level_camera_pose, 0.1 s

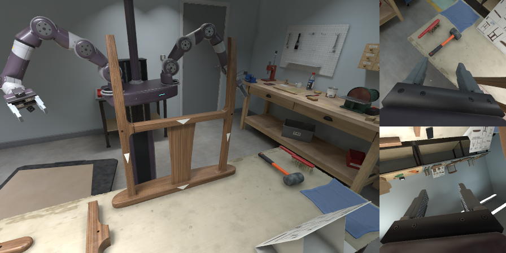R -597 297 702, 73 36 -58, 66 -14 74, 70. L 386 389 1302, 56 76 -32, -50 1 -86, 66. Base. Camera 1588, 1 43 90, 100 -3 0
R351574425573536442566486574070 L597597575556576468450501414066 B500500500

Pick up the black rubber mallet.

R352573426573536442566487574070 L598598576556576468450501414066 B503538467
